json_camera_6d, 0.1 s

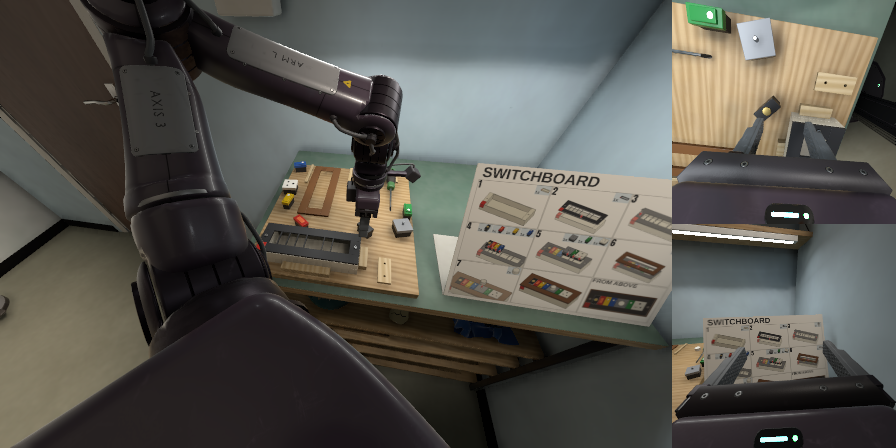R 442 90 214, 36 -63 69, 93 18 -32, 110. L 69 -4 559, 0 68 73, -11 73 -68, 58. Base. Head 50 47. Camera 1365, 0 -68 -73
{"right": {"position": [0.442, 0.090, 0.214], "rotation": [-0.077, -0.752, -0.655, 0.931, 0.181, -0.317], "gripper": 0.110}, "left": {"position": [0.069, -0.004, 0.559], "rotation": [0.994, 0.079, -0.080, -0.112, 0.725, -0.679], "gripper": 0.058}, "base": [0.000, 0.000, 0.000], "head": [0.881, 0.820]}

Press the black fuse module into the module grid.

{"right": {"position": [0.442, 0.090, 0.213], "rotation": [-0.077, -0.751, -0.655, 0.931, 0.180, -0.317], "gripper": 0.110}, "left": {"position": [0.074, -0.013, 0.568], "rotation": [0.968, -0.186, 0.168, 0.250, 0.711, -0.657], "gripper": 0.058}, "base": [0.000, 0.000, 0.000], "head": [0.881, 0.820]}
